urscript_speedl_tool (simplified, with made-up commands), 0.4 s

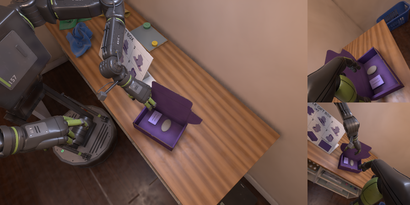R -260 506 145, 2 100 1, 82 -2 57, 96, tips 15 -12 123, 24 105 124, 6 106 125, -10 40 66, -22 39 59. L -51 690 349, 8 99 12, -87 1 49, 76, tips 15 -1 124, 24 -92 126, 6 -92 126, -10 -40 66, -21 -39 60. Base. Camera 1666, 0 89 45, 100 0 0

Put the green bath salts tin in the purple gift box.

right: speedl(in_tool([0.000, 0.000, 0.000, 0.00, 0.00, 0.00]), a=5)
right: rq_move(0)
right: set_thumb([0.000, 0.000, 0.000])
right: set_index([0.000, 0.000, 0.000])
right: set_middle([0.000, 0.000, 0.000])
right: set_ring([0.000, 0.000, 0.000])
right: set_little([0.000, 0.000, 0.000])
left: speedl(in_tool([-0.107, 0.137, -0.139, -0.06, 0.12, -0.51]), a=5)
left: rq_move(53)
left: set_thumb([0.000, 0.000, 0.000])
left: set_index([0.000, 0.000, 0.000])
left: set_middle([0.000, 0.000, 0.000])
left: set_ring([0.000, 0.000, 0.000])
left: set_little([0.000, 0.000, 0.000])
set_base([0.000, 0.000, 0.000])
